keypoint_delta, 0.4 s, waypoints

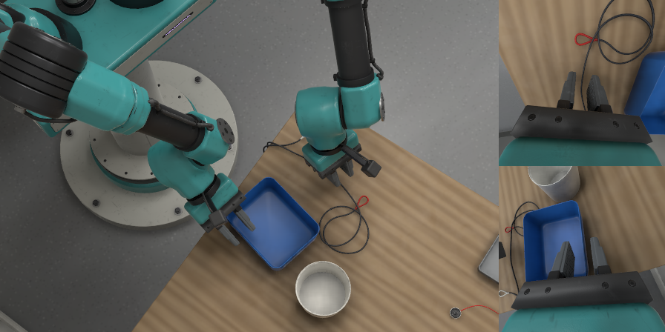R -108 1489 411, 54 66 -52, -74 9 -66, 30. L 81 1513 531, 20 94 -26, -79 0 -61, 22. Camera 2354, -6 94 34, 100 6 0

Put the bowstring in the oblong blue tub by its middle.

R500512501480502481521498518 L501515500
